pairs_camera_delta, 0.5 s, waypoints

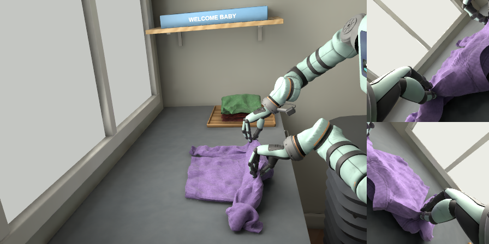R 233 58 1118, -5 94 32, -100 -6 0, 0, tips 13 33 105, 19 43 106, 5 43 105. L 199 139 897, -32 84 43, 89 42 -17, 0, tips 13 -30 105, 19 -41 105, 4 -39 106. Base. Camera 1290, -9 -94 -32

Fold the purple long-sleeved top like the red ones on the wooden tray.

R: position x=-3 y=-14 z=-7 thumb thumb_x=+2 thumb_y=+26 thumb_z=-12 index index_x=-3 index_y=-18 index_z=-9 middle middle_x=-1 middle_y=-8 middle_z=-5 | L: position x=-5 y=-15 z=-8 rotation rx=-0.5 ry=+0.5 rz=-1.3 thumb thumb_x=+3 thumb_y=-27 thumb_z=-12 index index_x=-4 index_y=+17 index_z=-9 middle middle_x=+0 middle_y=+9 middle_z=-5
